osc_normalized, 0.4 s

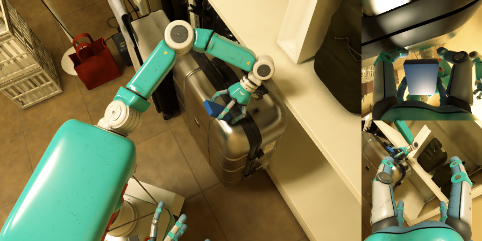R 403 20 941, 32 95 -7, 95 -32 -5, 126, tips 0 -73 123, 72 0 123, 0 72 123, -72 0 123. L 386 445 756, -45 -56 -70, 89 -32 -31, 85, tips 0 47 123, 43 0 123, 0 -51 123, -51 0 123. Camera 512 -45 1724, -24 38 -89, 93 34 -11

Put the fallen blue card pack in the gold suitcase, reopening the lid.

[0.000, 0.000, 0.000, 0.000, 0.000, 0.000, -1.00, 0.000, 0.000, 0.000, 0.000, 0.000, 0.000, 0.000, 0.000, 0.000, 0.000, 0.000, 0.000, -0.141, -0.106, -0.002, 0.004, 0.010, -0.015, -0.11, 0.000, 0.000, 0.000, 0.021, 0.000, 0.001, 0.000, 0.000, 0.000, 0.000, 0.000, 0.000]
